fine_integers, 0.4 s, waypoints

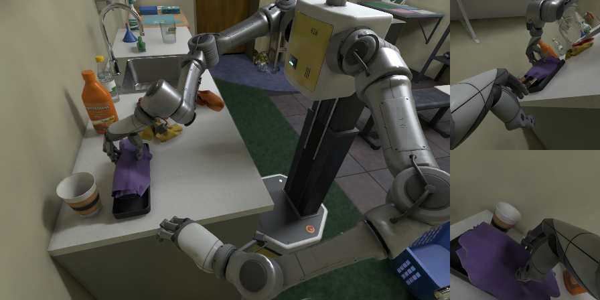R 781 160 1013, 19 -1 -98, 98 -2 19, 39, tips 12 11 134, 26 67 136, 7 66 136, -12 64 132. L 657 433 957, 43 -44 -79, -55 57 -62, 50, tips 13 -18 134, 25 -84 136, 7 -83 135, -11 -84 131. Base. Camera 641 734 1505, -23 -72 -66, -96 28 3
78137,15990,101266,21404,20967,1965,3887,1209,1123,13438,2599,6660,13622,660,6601,13636,-1178,6367,13210,65732,43299,95703,-10340,25581,-8822,4964,1319,-1788,13423,2451,-8404,13581,679,-8339,13549,-1125,-8384,13128,0,0,0

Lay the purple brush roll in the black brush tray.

81018,15957,99298,21339,20896,2232,2393,1419,3376,13226,2416,5551,13257,610,5957,13329,-1168,6031,13093,65743,43282,95701,-10340,25587,-8830,4958,1351,-1798,13423,2449,-8406,13579,676,-8326,13544,-1124,-8391,13128,17,8,-1
